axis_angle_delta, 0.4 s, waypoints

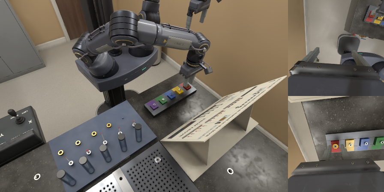R 469 97 62, 0 0 -100, -12 -99 0, 29. L 311 302 239, 0 0 -100, 0 -100 0, 110. Base. Camera 762 -464 664, -48 43 -77, 67 74 0

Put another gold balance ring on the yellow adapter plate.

right position: -1.5 -7.8 2.6; rotation: 0.94 -0.34 -0.06 0.3; gripper: 3.3
left position: 0.0 0.0 0.0; rotation: 0.69 -0.72 0.04 0.1
base: 0.0 0.0 0.0
